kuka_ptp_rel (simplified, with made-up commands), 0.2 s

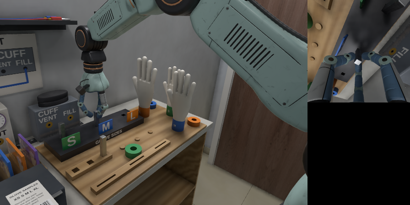R joints 6 43 68 1 62 -1, 602 -66 83, -2 0 -100, 99 -10 -2, 19, tips 0 -18 146, 15 8 146, -15 8 146. Torso joints 276. Camera 83 372 424, 50 -77 -40, -82 -57 7

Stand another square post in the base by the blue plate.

GRIP(24.3)
SET_thumb({thumb_x 0.0, thumb_y -1.5, thumb_z 0.1})
SET_index({index_x 1.9, index_y 1.6, index_z 0.0})
SET_middle({middle_x -1.3, middle_y 0.8, middle_z 0.0})
